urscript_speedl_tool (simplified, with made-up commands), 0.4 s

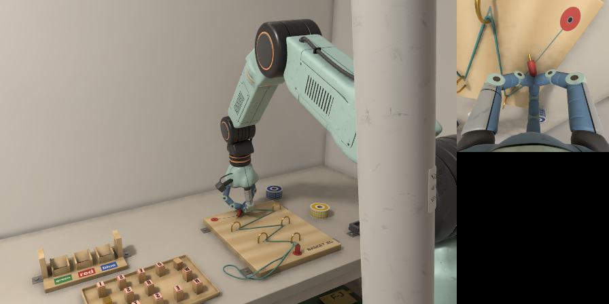R 35 517 1040, 6 99 8, -35 -6 94, 0, tips 0 -5 134, 9 5 132, -4 5 135. Base. Camera 548, -1 31 95, 100 2 0

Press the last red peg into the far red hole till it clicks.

speedl(in_tool([0.100, 0.007, -0.102, -0.15, -0.18, -0.20]), a=5)
rq_move(255)
set_thumb([0.000, 0.000, 0.000])
set_index([0.000, 0.000, 0.000])
set_middle([0.002, -0.001, -0.002])
set_base([0.000, 0.000, 0.000])
